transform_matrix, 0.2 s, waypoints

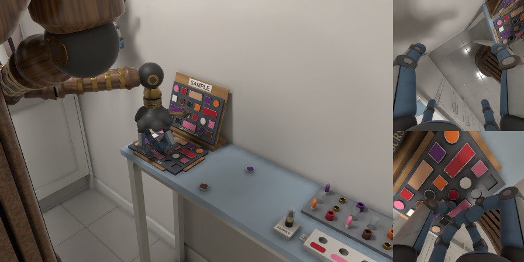R 465 -108 30, 0 0 -100, -97 25 0, 25, tips 0 -22 179, 34 0 132, 0 22 179, 17 0 149. L 642 258 329, 0 0 -100, 0 -100 0, 195, tips 0 110 179, 110 0 179, 0 -110 179, -110 0 179. Base. Camera -353 -693 709, 76 39 -52, 46 -89 0
right matrix: -0.252 -0.968 0.001 0.465 -0.968 0.252 -0.001 -0.108 0.001 -0.001 -1.000 0.030; gripper: 0.025; thumb: 0.000 -0.022 0.179; index: 0.034 0.000 0.132; middle: 0.000 0.022 0.179; ring: 0.017 0.000 0.149
left matrix: 1.000 0.000 -0.002 0.642 0.000 -1.000 -0.002 0.258 -0.002 0.002 -1.000 0.329; gripper: 0.195; thumb: 0.000 0.110 0.179; index: 0.110 0.000 0.179; middle: 0.000 -0.110 0.179; ring: -0.110 0.000 0.179
base: 0.000 0.000 0.000

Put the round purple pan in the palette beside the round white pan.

right matrix: -0.269 -0.963 0.008 0.466 -0.963 0.269 0.003 -0.114 -0.005 -0.007 -1.000 0.041; index: 0.035 0.000 0.132
left matrix: 1.000 0.001 -0.002 0.642 0.001 -1.000 -0.001 0.258 -0.002 0.001 -1.000 0.329
